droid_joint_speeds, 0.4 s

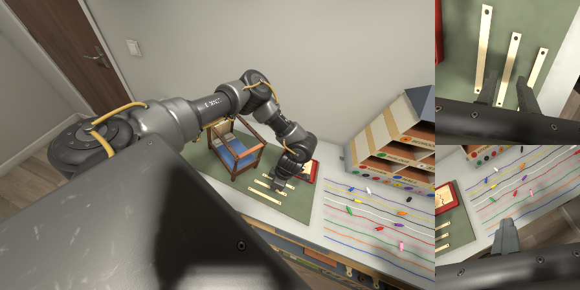R joints 117 55 -126 138 -58 -33 -21, 488 -321 1095, 57 6 -82, 9 -100 -1, 0. L joints 81 6 -119 87 -60 -7 -82, 482 76 853, 0 -1 -100, -95 -30 0, 32. Torso joints 846. Base. Head 46 53. Camera 102 53 1533, 42 43 -80, 72 -69 0

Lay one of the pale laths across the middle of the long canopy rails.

[0.00, 0.00, 0.00, 0.00, 0.00, 0.00, 0.00, 1.00, -0.09, -0.02, -0.04, -0.12, 0.06, -0.02, -0.06, 0.71, 0.000, 0.000, 0.000, 0.000, 0.00, 0.00]
